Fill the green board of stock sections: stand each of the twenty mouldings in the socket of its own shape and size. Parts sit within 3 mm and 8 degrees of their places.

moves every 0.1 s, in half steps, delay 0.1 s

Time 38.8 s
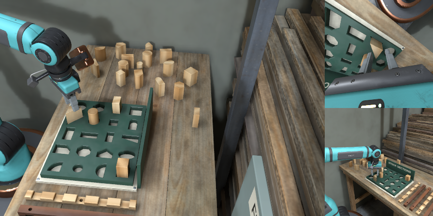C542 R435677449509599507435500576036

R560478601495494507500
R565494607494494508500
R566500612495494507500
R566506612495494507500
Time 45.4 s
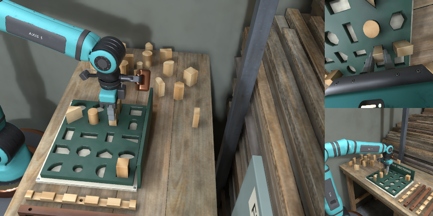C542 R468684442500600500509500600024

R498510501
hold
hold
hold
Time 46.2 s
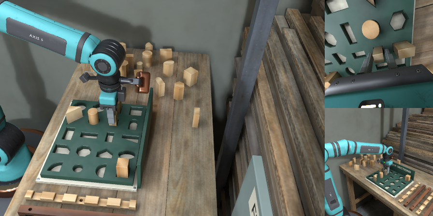C542 R468686443500600500509500600034

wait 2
R497480500
R498458501
R501430504500504500500
R509414514500508500500
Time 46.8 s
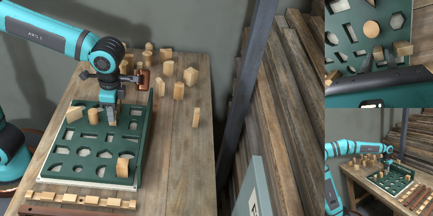C542 R468682443500600500509499600034

R529422538500524500500
R551442565500540500500
R567472588500554500500
R576490598500560500500
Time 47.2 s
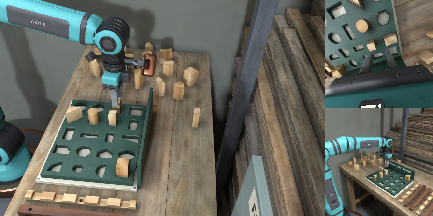C542 R473670449501600500523500597034

R575502601500562500500
R575506601500564500500
R575510601500564500500
R575510601502564499500
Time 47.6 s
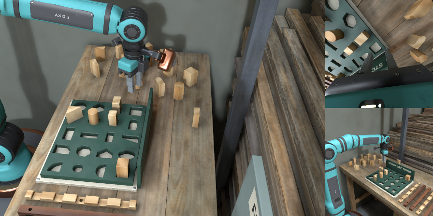C542 R486671466500600500556500583034

R577512600502562499500
R574516597502560499500
R567522588502554499500
R555530574502546499500
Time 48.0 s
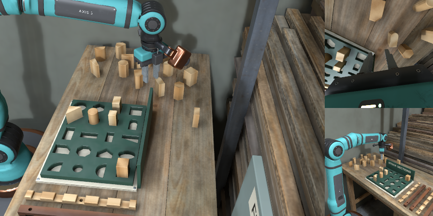C542 R499673482500600500581500558034

R536532550502532499500
R521528529500520500500
R509518514
hold
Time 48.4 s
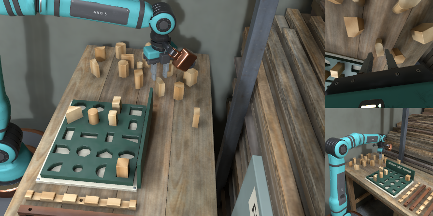C542 R506678490500600500591500542034

hold
hold
R499518498
R497534500503502500500
R497544500
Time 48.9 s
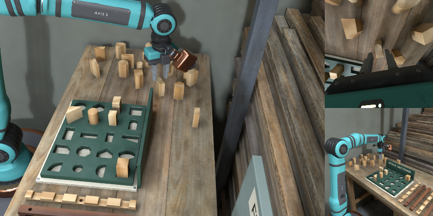C542 R506680491500600500591500541034

R497536500
R499524498
R499516498
hold
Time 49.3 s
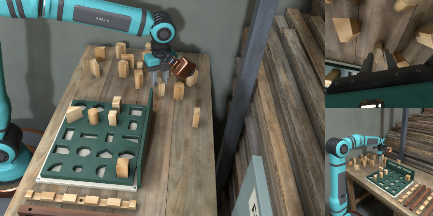C542 R506686491500600501591500541034

hold
hold
hold
R498498501499500498466
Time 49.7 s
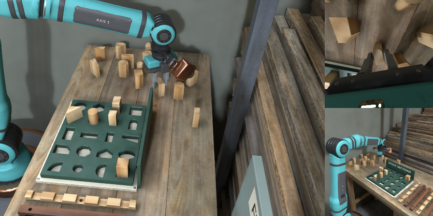C542 R506688491500600501591500541034

hold
hold
hold
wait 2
R499478498
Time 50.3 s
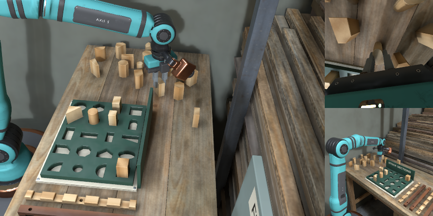C542 R506688491501600500591499541023

R499456498
R496422495
R492400491500502500500
R488384476500506500500
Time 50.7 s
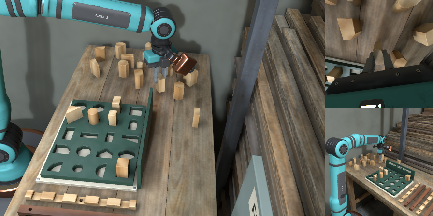C542 R506680491501600500591499541023

R481382461500512500500
R472394438500518500500
R463414417500524500500
R455442395498530501500
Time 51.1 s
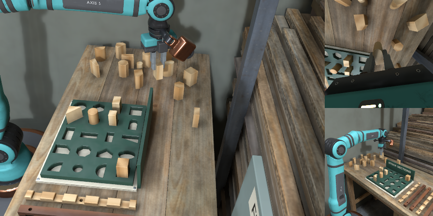C542 R503662484501600500594499534023

R450468383498532501500
R448486377498534501500
R445498377500534500500
R445512377500534500500
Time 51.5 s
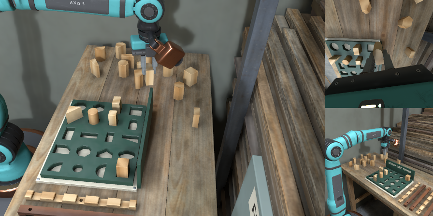C542 R495656465500600501599500516023

R448528383498534501500
R455558398498530501500
R463582417498524501500
R474596443497516500500
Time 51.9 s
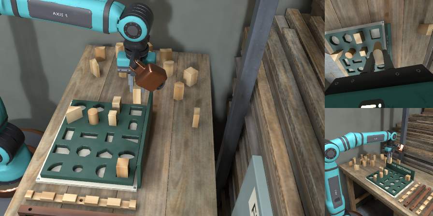C542 R487662446500600501600500497023

R483594467
R491576486
R496554495
R499530498
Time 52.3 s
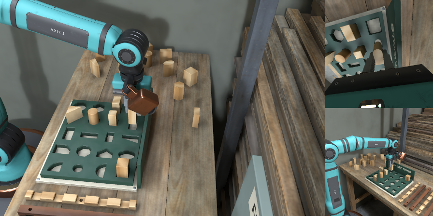C542 R484677441500600500600500492023

hold
R498502501
hold
hold
hold
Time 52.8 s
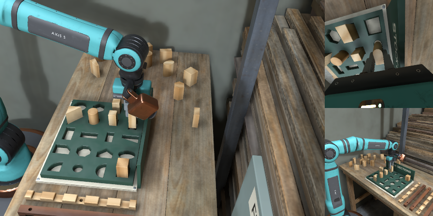C542 R484680440500600500600500492023

hold
R498500501
R498502501
R498508501
R498510501
R498512501
R498512501
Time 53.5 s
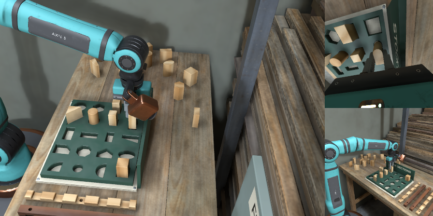C542 R484681441500600500600500492023

R498512501
R498512501
R497512500
R497512500
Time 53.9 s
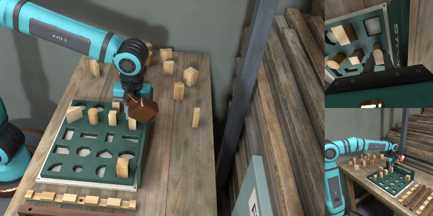C542 R485684441500600500600500492023

R497508500
hold
hold
R498500501500502500519
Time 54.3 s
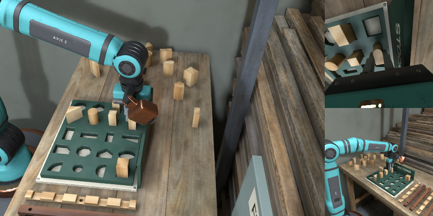C542 R484685441500600500600500492023

hold
hold
hold
hold
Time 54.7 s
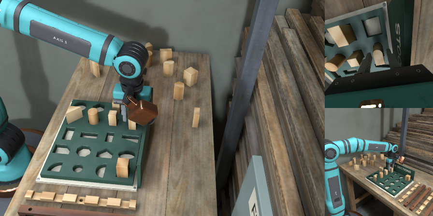C542 R484685441500600500600500491042

hold
R498478501
R500456503
R500430518500498500500
R499422542500494500500
R499436581500490500500
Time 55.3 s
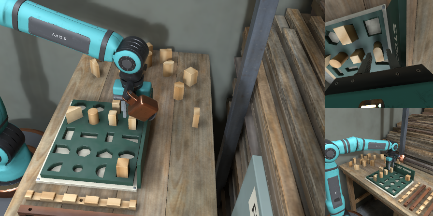C542 R485680441500600500600500491042

R499460612500486500500
R498486633501484502500
R499502641501482502500
R499510643503482500500
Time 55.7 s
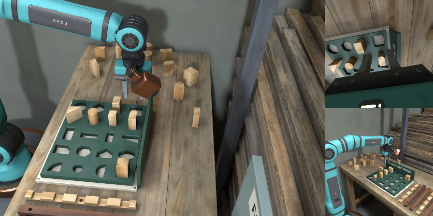C542 R485672457500600500600500498042

R500512645502482499500
R500512645502484499500
R500514642502484499500
R499518628503484500500
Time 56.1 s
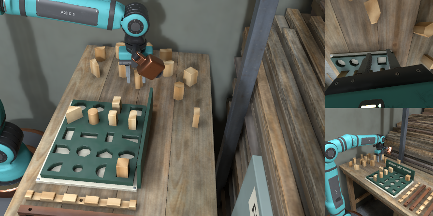C542 R485674480500600500600500508042

R499520609503486500500
R499522581501490502500
R500522554500494500500
R499516527
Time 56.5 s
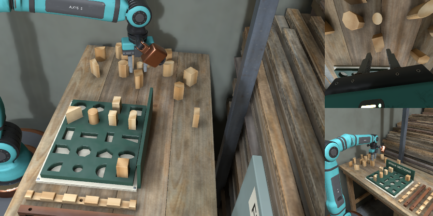C542 R486677500500600500599500517042

R499508511502498499500
hold
hold
hold
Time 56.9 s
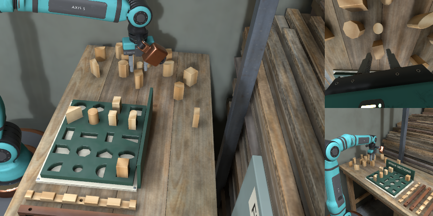C542 R486679503500600500598500518042

R499516498
R499534498500502500500
R499542498
R498538501
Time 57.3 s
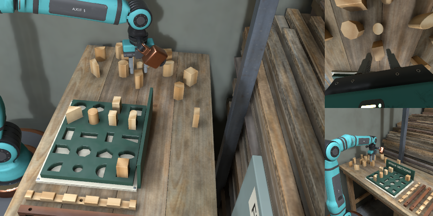C542 R486683503500600500598500518042

R497526500
R497516500
R499508498
hold
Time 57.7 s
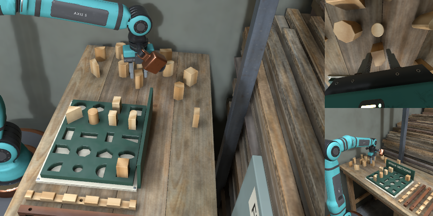C542 R486687503500600500598500517042

hold
hold
R497498500500500500460
R497498500500500500460
R497498500500500500466
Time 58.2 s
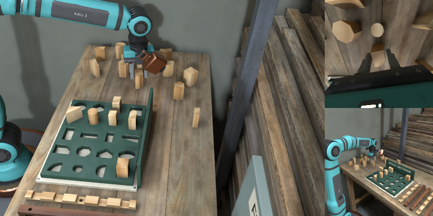C542 R486688503500600500599500517035

hold
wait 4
R499478498
R497456497
R491426489500496500500
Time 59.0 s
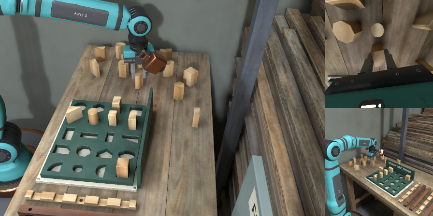C542 R486687503500600500599500517031

R481408474500490500500
R467408447500478500500
R454420422500468500500
R442444400500460500500
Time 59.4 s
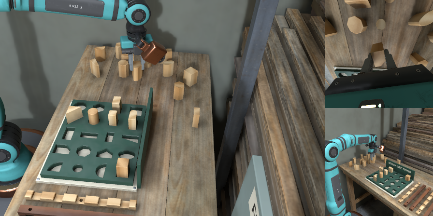C542 R484675500500600500598500522031

R434468388500456500500
R430484384500452500500
R429492382500452500500
R429494382500452500500
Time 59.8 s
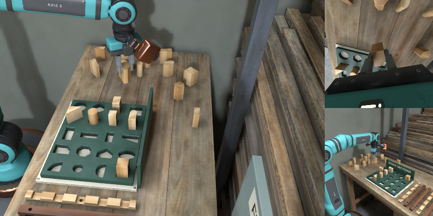C542 R474667483500600501589500545031

R429496382499452498500
R429496382499452498500
R429496382497452500500
R429496382497452500500
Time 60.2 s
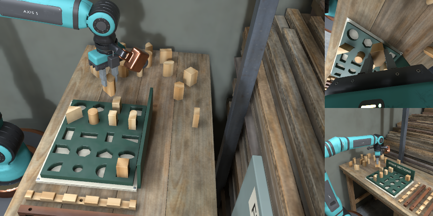C542 R462667464500600501573499568031

R429494382497450500500
R429496382498450501500
R429494379498452501500
R429498379498452501500
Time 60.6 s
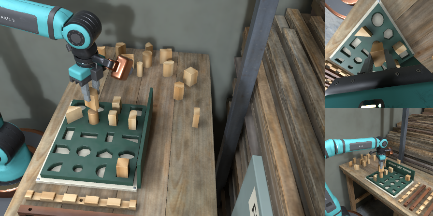C542 R450666444500600501551499586031

R429500382497452500500
R429514385497452500500
R434530391497456500500
R449552413498464501500
